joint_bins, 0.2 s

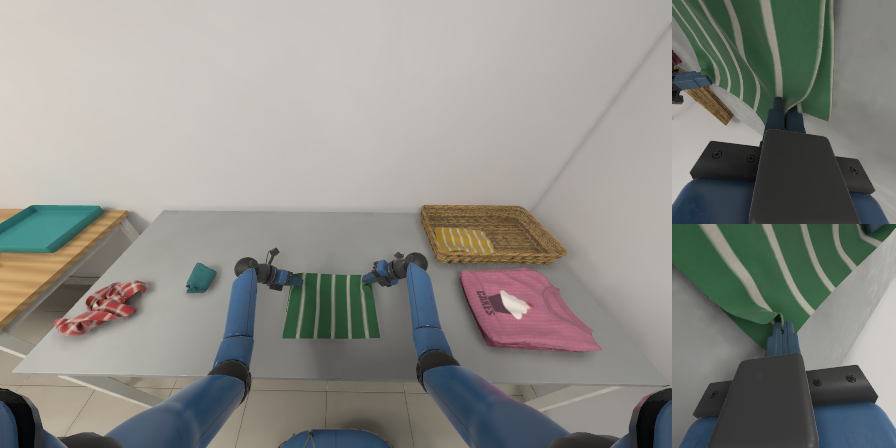R joints 6 24 71 42 -85 -168, 627 -120 843, 22 65 -73, 22 69 69, 2. L joints 9 21 76 42 -86 153, 612 146 842, 25 -64 -73, 41 75 -52, 6. Torso joints 668. Base. Head 0 42. Camera 114 0 1600, 74 0 -67, 0 -100 0

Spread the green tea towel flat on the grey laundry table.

127 136 111 127 135 128 0 127 135 113 126 133 126 0 128 128 128 128 128 128
